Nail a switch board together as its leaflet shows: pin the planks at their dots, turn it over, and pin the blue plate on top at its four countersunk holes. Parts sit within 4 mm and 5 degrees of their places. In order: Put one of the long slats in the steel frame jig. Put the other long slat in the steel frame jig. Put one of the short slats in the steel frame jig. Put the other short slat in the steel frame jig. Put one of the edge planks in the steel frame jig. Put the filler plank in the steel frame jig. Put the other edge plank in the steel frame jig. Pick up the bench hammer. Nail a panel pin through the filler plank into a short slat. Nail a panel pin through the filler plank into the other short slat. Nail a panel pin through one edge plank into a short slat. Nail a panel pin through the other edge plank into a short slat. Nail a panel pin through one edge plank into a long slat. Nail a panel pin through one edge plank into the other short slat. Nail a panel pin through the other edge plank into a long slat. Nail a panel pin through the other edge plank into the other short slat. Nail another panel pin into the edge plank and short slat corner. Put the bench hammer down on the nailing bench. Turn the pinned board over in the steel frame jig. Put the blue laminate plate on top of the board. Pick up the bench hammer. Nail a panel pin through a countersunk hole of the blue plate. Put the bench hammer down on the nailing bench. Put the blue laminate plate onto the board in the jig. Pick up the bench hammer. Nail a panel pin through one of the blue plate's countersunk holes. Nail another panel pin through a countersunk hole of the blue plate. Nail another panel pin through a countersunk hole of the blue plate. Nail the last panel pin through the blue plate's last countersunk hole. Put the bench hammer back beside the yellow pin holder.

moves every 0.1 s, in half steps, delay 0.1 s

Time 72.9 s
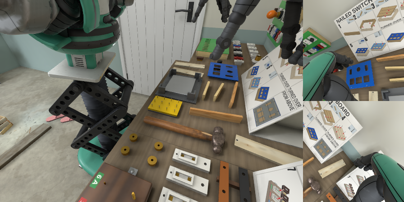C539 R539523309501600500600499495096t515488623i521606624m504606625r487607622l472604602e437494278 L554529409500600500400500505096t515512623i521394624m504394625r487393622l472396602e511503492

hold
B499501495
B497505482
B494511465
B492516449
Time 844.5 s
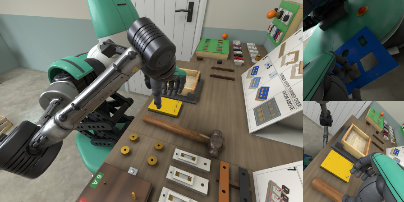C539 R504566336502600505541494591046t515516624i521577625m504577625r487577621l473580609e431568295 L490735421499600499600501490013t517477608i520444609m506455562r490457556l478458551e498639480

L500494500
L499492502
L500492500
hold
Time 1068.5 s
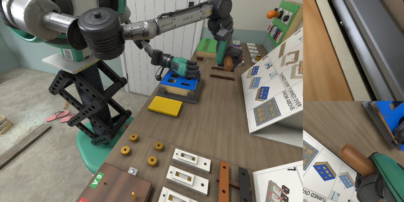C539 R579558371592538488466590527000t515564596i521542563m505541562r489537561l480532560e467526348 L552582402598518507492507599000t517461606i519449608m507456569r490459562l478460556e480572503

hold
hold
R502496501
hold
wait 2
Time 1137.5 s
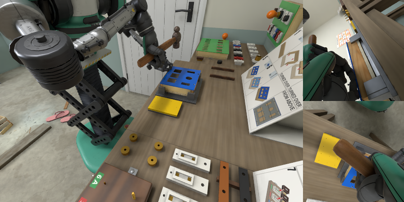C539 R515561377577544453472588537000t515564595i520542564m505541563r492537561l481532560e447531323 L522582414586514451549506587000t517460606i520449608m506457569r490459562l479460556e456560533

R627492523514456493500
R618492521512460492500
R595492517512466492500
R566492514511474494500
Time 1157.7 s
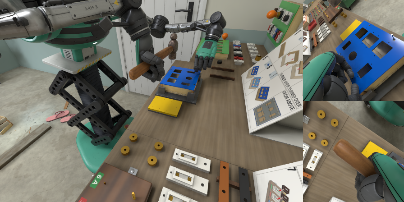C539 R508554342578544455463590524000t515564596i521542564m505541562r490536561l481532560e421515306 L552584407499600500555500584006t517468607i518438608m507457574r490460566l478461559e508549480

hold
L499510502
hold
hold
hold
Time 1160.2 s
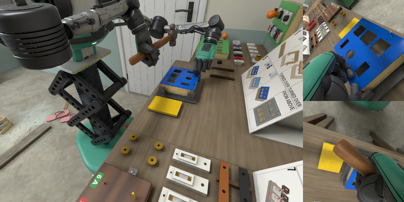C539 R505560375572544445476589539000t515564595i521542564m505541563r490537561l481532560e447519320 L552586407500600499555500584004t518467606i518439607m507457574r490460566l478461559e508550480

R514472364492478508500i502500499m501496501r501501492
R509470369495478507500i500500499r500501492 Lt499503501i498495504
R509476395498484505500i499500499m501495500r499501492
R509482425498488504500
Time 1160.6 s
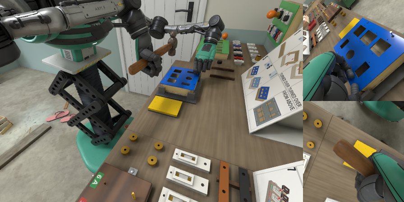C539 R507556350577544453465590527000t515564596i522542564m505541563r491537561l481532559e429515309 L552586407500600499555500584005t518468606i518440607m507457574r490460566l478461559e508550480

R506490461
Li498494504
hold
hold
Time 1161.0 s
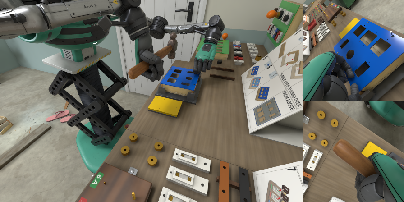C539 R508554343578544455463590523000t515564596i521542564m505541562r490537561l481532559e422514306 L552586407500600499555501584005t517468606i518439607m507457574r490460566l478461559e508550480

R502500501
hold
R504502500 Li498493504
Li498493505
hold
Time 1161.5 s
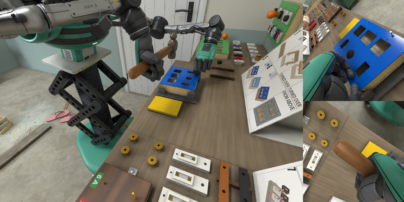C539 R508554343578544454463590523000t515564596i521542564m505541562r490537561l481532559e422514306 L552586407500600499555501584005t517468606i518439607m507457574r490460566l478461559e508550480

hold
R498510545508506497500
R498520591511514494500 Lt500501501
R496530629512520492500e599512548
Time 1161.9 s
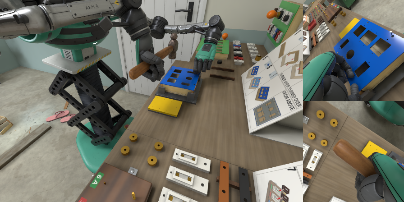C539 R508555345577543453464590525000t515564596i521542564m505541562r490537561l481532559e424515307 L552586407500600499555500584005t517468606i518439607m507457574r490460566l478461559e508550480

R495530635512522492500
R494528624510518491500 Lt501501501i498492505
R495518601512516492500
R502482564516510488500
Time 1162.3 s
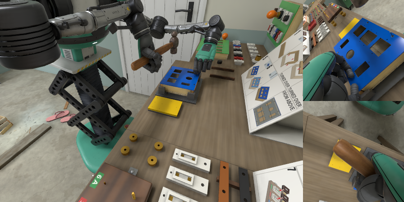C539 R507561370572542445472590533000t515564596i521542564m505541562r490537561l481532559e445518318 L552586407500600499555501583005t517468606i518439608m507457574r490460566l478461559e508549480

R505472528
R488586477486500518500
R469694445461498544500
R489566480491498516500m500500502r500502498 Li498493505
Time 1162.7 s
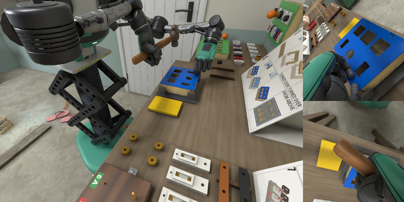C539 R506564377570541442475591534000t515564596i521542564m505541562r490536560l481531559e451520323 L552585407500600499555500584005t518468607i518438608m507457574r490460566l478461559e508549480

R521372533534498471500i499499500m500499502r499503497e486454481
R508448512513500490500m500498501r499503498e499472497
R478626466473498527500i499499499m501496501r499503496e515540526
R492558483491500511500m501495501r499502495e502520510
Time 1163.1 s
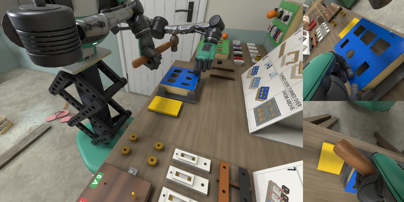C539 R506565377569542442473590534000t515564595i520542564m505541563r490537561l481531560e451520323 L552585407500600499555500584006t518468607i518438608m507457574r490460566l478461559e508550480

R523376532533500471500i500500498m501495500r500501494 Lt499501500
R508446512514498489500 Lt499500500
R478624466475498528500i501501500m500499501r500501496
R492558483491500511500r500502495
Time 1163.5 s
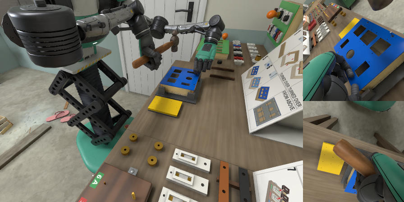C539 R506566377569542442474590534000t515564595i520542564m505540563r490536561l481531559e451520323 L552585407500600499555500584007t518469607i518438608m507457574r490460566l478461559e508549480

R526374531531500470500i502501500m500497502r500502494 Lt500499500i498494505
R508448512511498490500m501496501r500501493e499476497
R477622468472498529500i501500499r500501492e517534527
R492558483491500511500i500499499m501495500r500501492
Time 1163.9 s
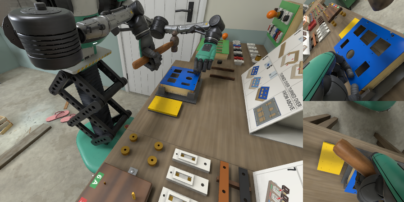C539 R506566377570542442474590534000t515564596i522543564m505541563r491536561l481531559e451521323 L552585407500600499555501584006t517468606i518438608m507457574r490460566l478461559e508550480

R526372531533500469500
R510448513512500488500
R477622468472498529500i499500500m500499502r499503498
R489556484490500513500i498500500r498504500
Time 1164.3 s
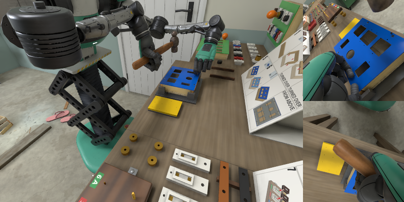C539 R506566377570542442474590534000t515564596i521542564m505540563r491534560l481531559e451521323 L552585407500600499555501584005t517468606i518438608m507457574r490460566l478461559e508549480

R523372532533500471500i497500499m500498501r498504500e488454484
R510448513512500488500m500497501r498504498e499474497
R479624469473498527500i500500498m501495500r499502496
R492558483491500511500i502500498r500501494
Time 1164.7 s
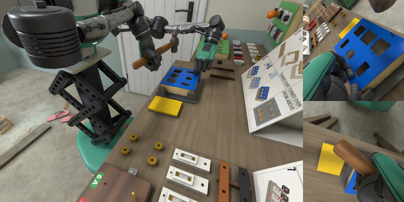C539 R506567377569542442473590534000t515564595i519542564m505541563r489538562l480531560e451520323 L552585407500600499555501584005t517468606i518438608m507457574r490460566l478461559e508549480

R521374531533500471500
R508448512511500490500
R477622468472498529500i501500500m500499501r501500495
R492558483491500511500r501501493e506514511
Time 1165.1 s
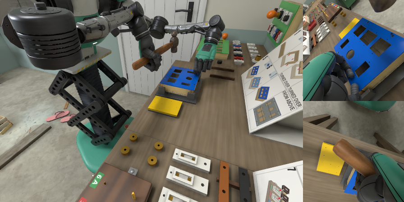C539 R506567377570542442474590534000t515564595i521542564m505540563r490537561l481531559e451521323 L552585407500600499555501584005t517468606i518438608m507457574r490460566l478461559e508549480

R523374532533500471500m500497501r501501492
R510450513513500490500m501496501 Li498494505
R478624466472498529500i499499500r500501492
R492558483491500511500i499499499m501495500r499501493
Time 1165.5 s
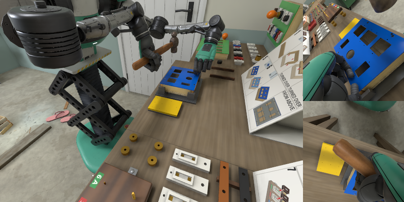C539 R506567377569543442473590534000t515564595i521542564m505541563r491536560l481531559e451521323 L552585407500600499555501584005t517468606i518438608m507457574r490460566l478461559e508550480

R523374532531500468500
R508450512511500490500i500501499m500500501r498504499e499478497
R477626468472498529500i501501499m500499501e518536530
R489560484490500513500m500498501r498505501
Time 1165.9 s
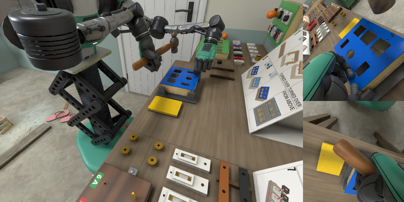C539 R506567377570542442474590534000t515564595i520542564m505540563r491535560l481531559e451521323 L552585407500600499555501584005t517467606i518438608m507457574r490460566l478461559e508550480

R523374532533500471500i501501499m501496501r499504499
R508450512512500488500r500502496
R478626466473498527500i501500498m501495499r501501493
R490560483490500513500i500499500m500499501r501499495
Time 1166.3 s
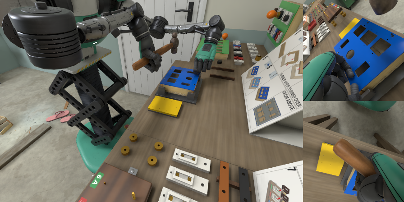C539 R506568377570542442474590534000t515564595i521543564m505541563r490538562l481531560e451521323 L552585407500600499555501584005t517467606i518438608m507457574r490460566l478461559e508549480

R526358535536500468500i499498500m500498501r501499493e486450481 Li499495504
R525338542538500464500i498498500r500501492
R505446504514498489500i498499499m501496501r499501492
R500508435495490507500m501495500
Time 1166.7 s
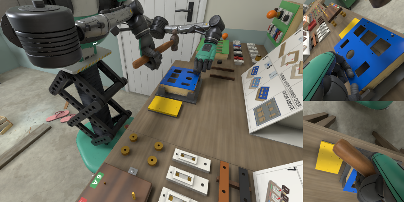C539 R507561379572542445478589539000t515564595i520541564m505541563r491537561l481531559e450519322 L552585407500600499555501584005t517467606i518438608m507457574r490460566l478461559e508550480

R507484383494482508500i500500499r498501492
R507462359496478509500
R505458363497480507500
R505468389498484505500
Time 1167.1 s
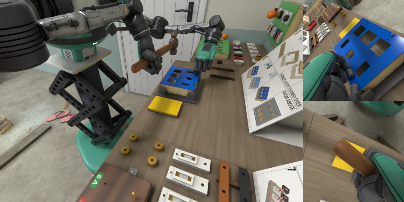C539 R507559360575543450469590531000t515564595i520541564m505541563r490537561l481531559e435516312 L552585407500600499555501584005t517467606i518438608m507457574r490460566l478461559e508550480

R504476421500488504500 Li498495505
R504488460 Lt500501500
R504494486
hold
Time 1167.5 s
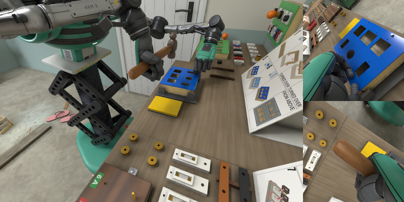C539 R508554343578544455463590524000t515564595i520541564m505541563r490536561l481531559e422514306 L552585407500600499555501584005t517468606i518438608m507457574r490460566l478461559e508550480

hold
R502500501504500500500
hold
R500506524505504498500e515496506 L501518503
